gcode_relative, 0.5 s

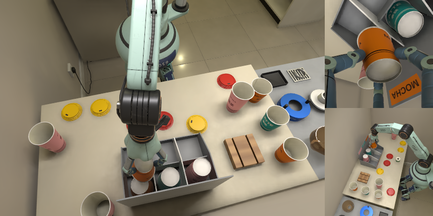R 480 -381 222, 11 -15 -98, 95 -27 15, 56, tips 0 -33 146, 32 18 146, -33 18 146. Base. Camera 637 -426 823, -39 28 -88, 58 82 0

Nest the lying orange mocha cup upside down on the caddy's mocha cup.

G91 G1 X12.9 Y-30.1 Z-5.5 A4.0 B-6.2 C-6.4 S41.3
M100 (middle) 1.0 0.2 0.0
